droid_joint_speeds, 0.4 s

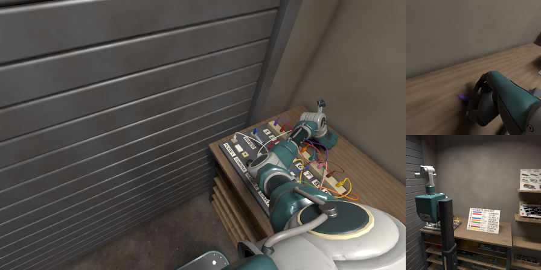R joints 34 21 73 59 -59 -59 87, 328 -742 873, 25 -30 -92, -78 -63 -1, 11, tips 17 28 106, 18 65 108, 6 43 74, -10 40 66, -21 39 59. Torso joints 827. Base. Head -25 52. Camera 121 -38 1542, 56 -26 -79, -42 -91 0

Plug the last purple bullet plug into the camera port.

[-0.07, 0.03, -0.01, -0.20, 0.00, 0.30, 0.27, 0.88, 0.000, 0.000, 0.000, 0.000, 0.000, 0.000, 0.000, 0.000, 0.000, 0.000, 0.000, 0.000, 0.000, 0.000, 0.000, 0.000, 0.000, 0.000, 0.000, 0.00, 0.00]
